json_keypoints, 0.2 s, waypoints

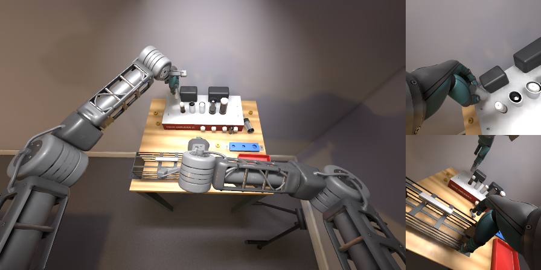R 443 30 121, 0 0 -100, 100 -1 0, 89, tips 15 -5 124, 24 98 126, 7 98 125, -10 41 66. L 756 133 153, 0 0 -100, -100 1 0, 23, tips 15 -28 124, 24 -67 125, 6 -66 125, -10 -41 61. Head 1 59. Camera 228 1 649, 51 1 -86, 2 -100 0
{"right": {"points": [443.7, 29.7, 241.2, 389.0, 30.7, 121.3, 497.7, 29.2, 121.0], "thumb": [15.5, -5.3, 124.2], "index": [23.5, 98.3, 125.5], "middle": [6.7, 98.5, 125.4], "ring": [-10.0, 40.6, 66.0]}, "left": {"points": [756.2, 133.2, 273.2, 734.7, 133.3, 153.2, 777.7, 133.0, 153.2], "thumb": [14.8, -28.3, 124.0], "index": [24.2, -66.7, 125.1], "middle": [6.4, -66.0, 124.7], "ring": [-9.8, -41.0, 60.9]}, "head": [0.016, 1.031]}

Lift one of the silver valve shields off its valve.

{"right": {"points": [443.4, 29.2, 241.1, 388.6, 30.2, 121.3, 497.4, 28.7, 120.9], "thumb": [15.3, -5.9, 124.2], "index": [23.5, 98.1, 125.6], "middle": [6.7, 98.3, 125.4], "ring": [-9.9, 40.6, 66.1]}, "left": {"points": [783.5, 150.6, 238.2, 769.9, 150.6, 118.2, 798.0, 150.4, 118.3], "thumb": [15.6, -33.2, 123.6], "index": [23.7, -64.3, 124.5], "middle": [6.4, -64.4, 124.2], "ring": [-9.8, -41.1, 61.4]}, "head": [0.014, 1.029]}
